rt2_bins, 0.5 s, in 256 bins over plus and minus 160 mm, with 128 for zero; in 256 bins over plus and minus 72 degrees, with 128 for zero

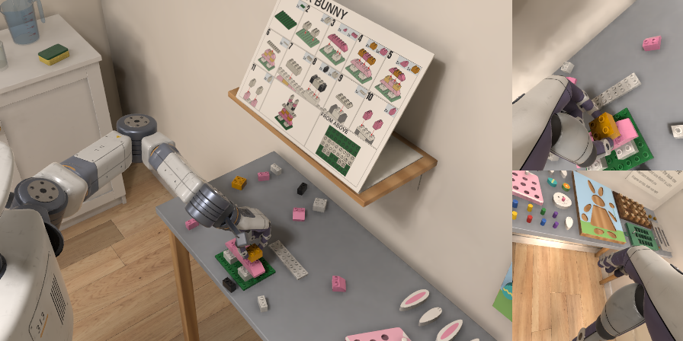R 444 -238 1027, 0 0 -100, 100 0 0, 96, tips 15 -12 123, 21 106 124, 4 106 125, -13 107 122, -28 104 102. L 496 292 893, 0 0 -100, -85 -52 0, 16, tips 15 -24 124, 15 -65 125, 6 -45 63, -11 -43 56, -22 -42 51. Base. Camera 449 -612 1944, 4 75 -66, 100 -6 0

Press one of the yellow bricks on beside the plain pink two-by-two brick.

0 128 128 128 128 128 128 0 128 128 128 128 128 128 128 128 128 128 128 128 128 128 128 126 131 111 127 129 127 254 128 128 128 128 128 128 128 128 128 128 128 128 128 128 128 128 128 128
